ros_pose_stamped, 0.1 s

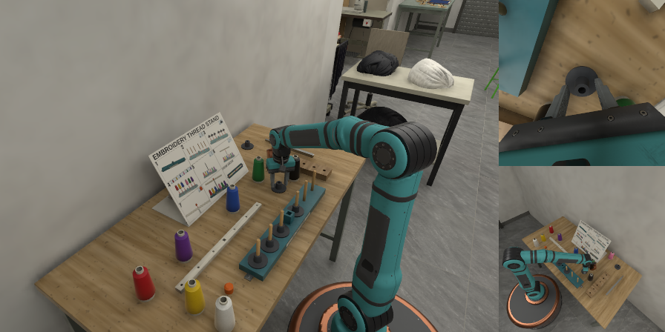R 508 -322 29, 0 0 -100, 78 63 0, 48. Base. Camera 127 733 883, 37 -74 -57, -89 -45 1
pose: {position: {x: 0.5081, y: -0.3216, z: 0.0287}, orientation: {x: -0.431, y: -0.902, z: 0.002, w: 0.001}}
gripper: {position: 0.0480}
base: {forward: 0.0000, left: 0.0000, turn_left: 0.000}

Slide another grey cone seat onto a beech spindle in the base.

pose: {position: {x: 0.5082, y: -0.3215, z: 0.0282}, orientation: {x: -0.431, y: -0.902, z: 0.000, w: 0.000}}
base: {forward: 0.0001, left: -0.0001, turn_left: 0.000}
